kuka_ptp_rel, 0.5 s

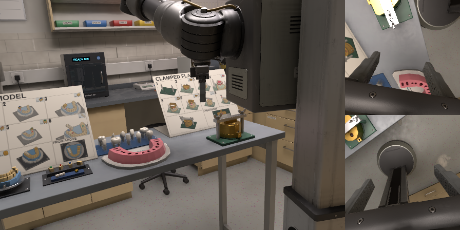R joints 150 24 -109 144 -48 37 -145, 296 -153 341, 0 0 -100, 0 -100 0, 110. L joints 116 26 -107 137 -70 12 -86, 380 177 199, 0 1 -100, -96 27 0, 80. Torso joints 786. Base. Camera -581 442 380, 96 -14 -24, -16 -98 -6

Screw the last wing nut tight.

END
